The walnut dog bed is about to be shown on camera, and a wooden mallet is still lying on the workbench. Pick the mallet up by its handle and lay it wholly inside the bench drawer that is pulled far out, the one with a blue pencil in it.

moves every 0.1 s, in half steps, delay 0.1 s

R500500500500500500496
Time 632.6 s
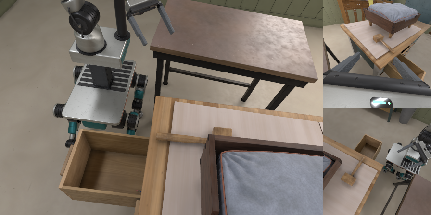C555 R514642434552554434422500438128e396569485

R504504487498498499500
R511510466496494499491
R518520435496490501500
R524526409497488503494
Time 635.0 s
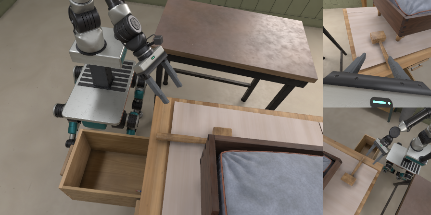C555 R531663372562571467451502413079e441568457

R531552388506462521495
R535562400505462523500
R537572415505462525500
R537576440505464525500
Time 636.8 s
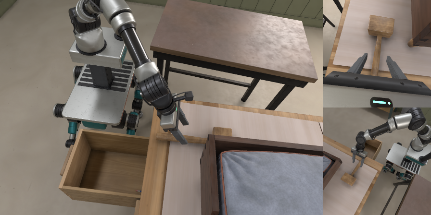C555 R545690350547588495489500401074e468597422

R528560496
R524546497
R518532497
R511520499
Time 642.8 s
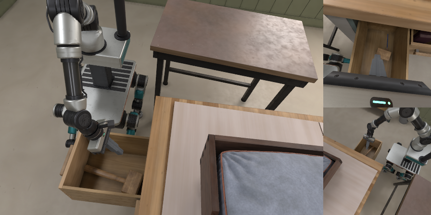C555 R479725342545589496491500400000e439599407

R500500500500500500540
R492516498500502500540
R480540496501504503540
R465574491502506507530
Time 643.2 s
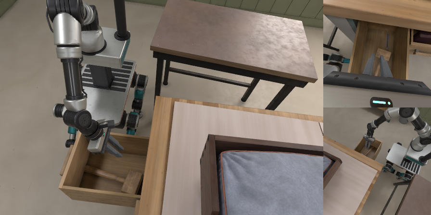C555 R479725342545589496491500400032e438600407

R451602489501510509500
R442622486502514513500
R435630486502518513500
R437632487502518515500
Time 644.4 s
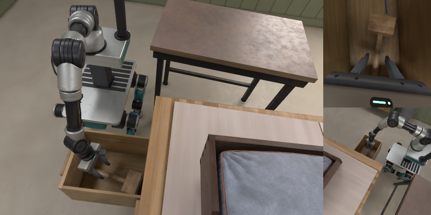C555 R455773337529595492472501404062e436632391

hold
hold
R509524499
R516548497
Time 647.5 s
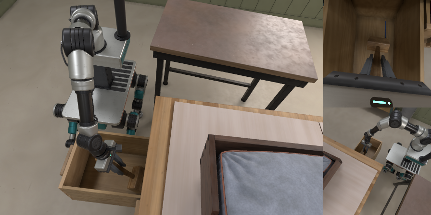C555 R482753334539592494485500401030e446623396

R546526546
R518542531498494493500
R484552516
R463562510
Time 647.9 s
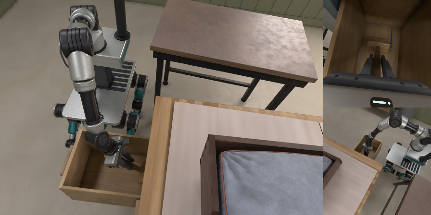C555 R488759341544590496491500400030e443624394

R453570508
R450580507
R456586505
R463590503
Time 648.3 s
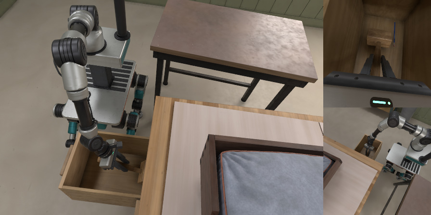C555 R481771342545589496491500400030e436634391

R472586504
R480580502
R487564502
R493550502
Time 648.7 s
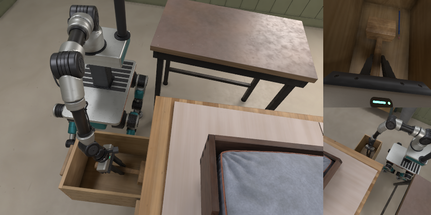C555 R477784343545589496491500400030e433643389

R496528501
hold
hold
R500502500
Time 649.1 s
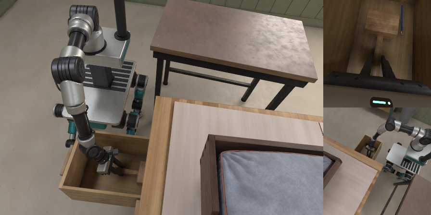C555 R476789343545589496491500400030e432649388

hold
hold
R500502500502500501518
hold
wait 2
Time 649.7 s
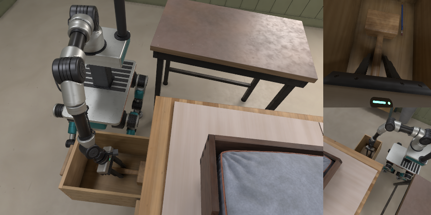C555 R476789343545589496491500400048e433649388

R500488500
R500466500
R498434499500500500506
R497404501
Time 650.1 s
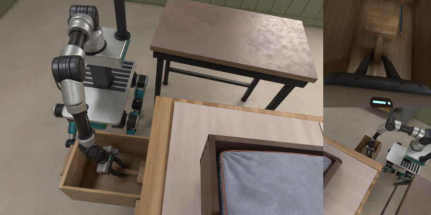C555 R476784343545589496491500400051e433645388

R494384500500500500507
R491372501
R489368503500500500505
R487366502
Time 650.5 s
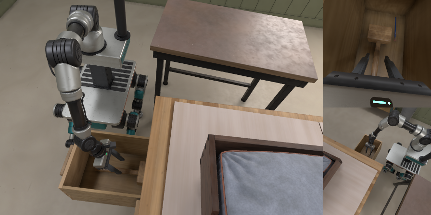C555 R475764343545589496491500400063e432626392

R487366502500498500504
R485366502
R487370502502498501503e513408552
R485374502502500501500e513416552
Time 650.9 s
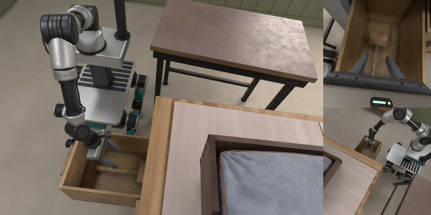C555 R472741343545589496491499400070e433609400

R489384503502500501503
R489398503
R491418501
R494440500
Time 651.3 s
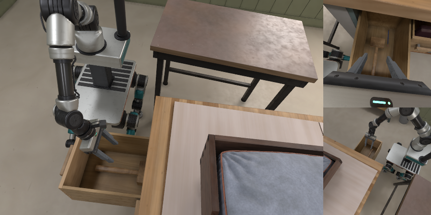C555 R471725343544589496491500400073e434599407

R496460501
hold
hold
hold
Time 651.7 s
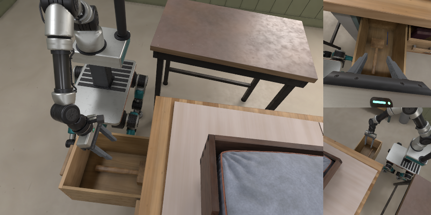C555 R470718343544590496491500400073e434595410

hold
hold
hold
hold
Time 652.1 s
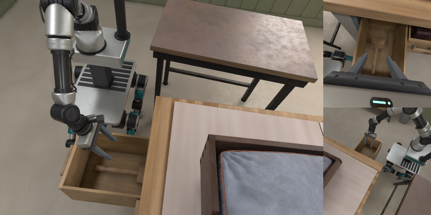C555 R470718343544590496491500400073e434595410

hold
hold
hold
hold
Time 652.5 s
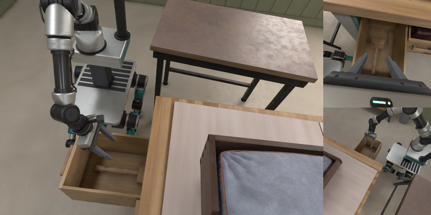C555 R470718343544589496491500400073e434595410

done
